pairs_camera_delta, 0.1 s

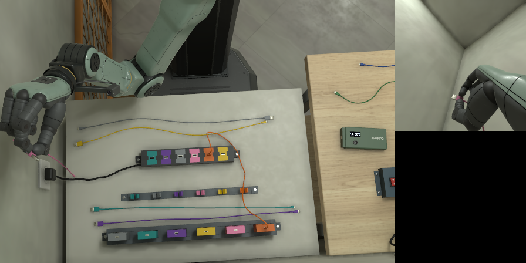R -291 40 742, -19 95 -24, -13 -26 -96, 2, tips 24 42 129, 25 70 131, 8 54 76, -13 51 68. Base. Camera 2269, 0 -20 -98

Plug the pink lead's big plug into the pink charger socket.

position x=+1 y=+1 z=+0 rotation rx=-0.3 ry=-0.2 rz=-0.4 grip=-2 thumb thumb_x=+0 thumb_y=+4 thumb_z=-2 index index_x=+1 index_y=-4 index_z=-2 middle middle_x=+0 middle_y=+0 middle_z=+0 ring ring_x=+0 ring_y=+0 ring_z=+0 | base forward=+0 left=+0 turn_left=+0.0
